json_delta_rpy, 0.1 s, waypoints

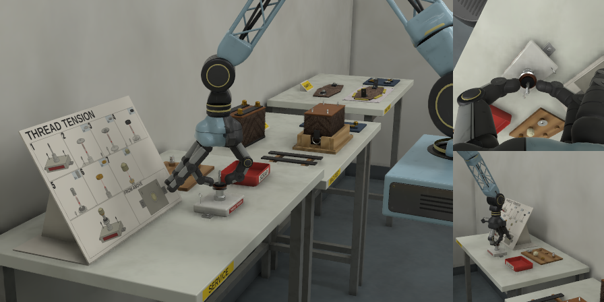R 634 6 63, 0 -1 -100, 73 68 -1, 27, tips 0 -27 157, 30 124 157, 0 24 160, -30 119 162. Camera -93 1389 578, 44 -86 -27, -89 -46 0

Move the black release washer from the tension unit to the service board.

{"arm": {"position": {"x": 0.2, "y": 0.2, "z": 0.5}, "rotation": {"roll": 0.0, "pitch": -0.1, "yaw": 0.0}, "thumb": {"thumb_x": 0.0, "thumb_y": 0.1, "thumb_z": 0.1}, "index": {"index_x": 0.0, "index_y": -0.4, "index_z": 0.6}, "middle": {"middle_x": 0.0, "middle_y": 0.7, "middle_z": 0.0}, "ring": {"ring_x": 0.0, "ring_y": 5.6, "ring_z": -5.6}}}
